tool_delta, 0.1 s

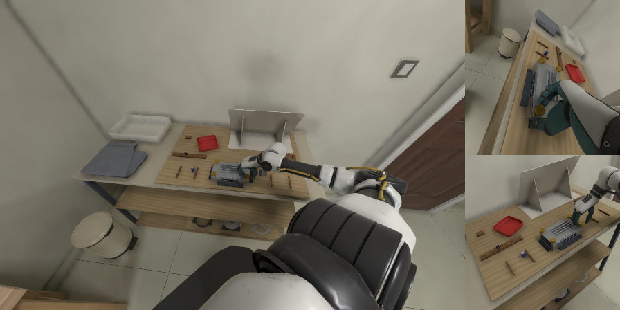R 77 640 473, 1 100 -1, -90 1 43, 31, tips 15 24 124, 24 70 125, 7 70 125, -10 41 63, -21 39 57. Base. Head -39 45. Camera 719, 0 72 70, 100 0 0

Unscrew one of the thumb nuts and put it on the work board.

R501500501499500536501t500500500i500500500m500500500r500500502l500500501 B500500500
